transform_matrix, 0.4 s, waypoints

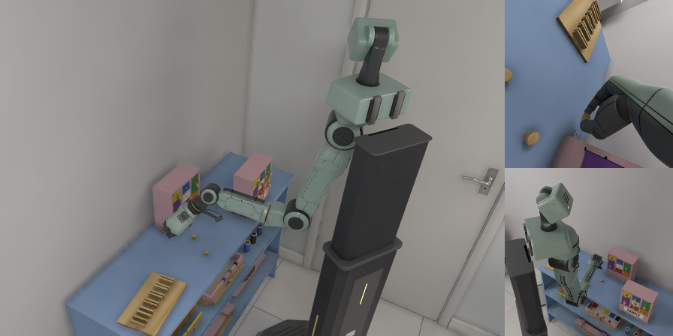R 465 445 71, 59 9 -80, -34 93 -15, 4, tips 19 40 148, 21 72 150, 8 54 75, -14 51 68. Base. Camera -850 931 1375, 69 -44 -57, -49 -87 8
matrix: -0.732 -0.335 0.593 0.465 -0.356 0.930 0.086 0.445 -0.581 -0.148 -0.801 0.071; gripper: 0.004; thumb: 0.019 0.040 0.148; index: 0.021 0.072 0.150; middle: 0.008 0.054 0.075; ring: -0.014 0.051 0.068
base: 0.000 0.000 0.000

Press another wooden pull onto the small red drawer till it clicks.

matrix: -0.371 -0.476 0.798 0.504 -0.537 0.811 0.234 0.374 -0.758 -0.341 -0.556 0.079; gripper: 0.000; thumb: 0.022 0.055 0.144; index: 0.023 0.058 0.145; middle: 0.008 0.054 0.076; ring: -0.014 0.052 0.067
